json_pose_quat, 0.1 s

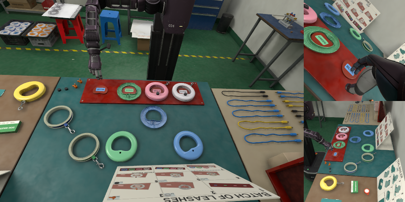R 412 -457 74, 1 0 -100, 99 11 1, 33, tips 12 17 104, 20 62 105, 5 62 105, -8 34 55, -18 33 50. Base. Camera 1063 -255 648, -63 11 -77, 6 99 10
{"arm": {"position": [0.412, -0.457, 0.074], "rotation": [0.001, 0.668, 0.744, 0.002], "gripper": 0.033, "thumb": [0.012, 0.017, 0.104], "index": [0.020, 0.062, 0.105], "middle": [0.005, 0.062, 0.105], "ring": [-0.008, 0.034, 0.055], "little": [-0.018, 0.033, 0.050]}, "base": [0.000, 0.000, 0.000]}

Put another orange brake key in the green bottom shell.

{"arm": {"position": [0.407, -0.511, 0.074], "rotation": [0.001, 0.661, 0.750, 0.003], "gripper": 0.032, "middle": [0.005, 0.061, 0.105], "little": [-0.017, 0.033, 0.050]}}
